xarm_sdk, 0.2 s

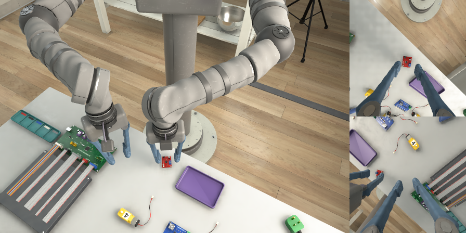R 642 -112 117, 9 6 -99, 56 -83 0, 30. L 595 19 46, -1 0 -100, -17 99 0, 42. Camera 957 89 724, -61 -8 -79, -11 99 -1
right.set_servo_cartesian([641.8, -111.9, 116.6, -179.9, -6.4, 33.8])
right.set_gripper_position(205)
left.set_servo_cartesian([595.4, 18.6, 46.0, 179.8, -0.3, -170.3])
left.set_gripper_position(286)

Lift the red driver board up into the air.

right.set_servo_cartesian([665.2, -111.9, 96.5, -180.3, -9.4, 11.4])
left.set_servo_cartesian([595.8, 17.9, 45.4, 180.0, 0.1, -170.3])
